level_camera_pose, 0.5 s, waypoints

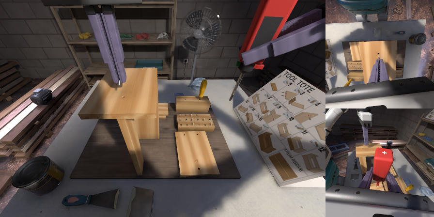R 176 90 266, -77 57 28, 34 0 94, 42. L -94 129 244, 1 100 1, -99 2 -13, 3. Base. Head 0 43. Camera 527, 0 68 73, 100 0 0
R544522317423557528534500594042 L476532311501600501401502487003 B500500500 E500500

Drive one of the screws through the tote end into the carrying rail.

R544522316423557528534500594032 L477531311528594520405524518000 E501500
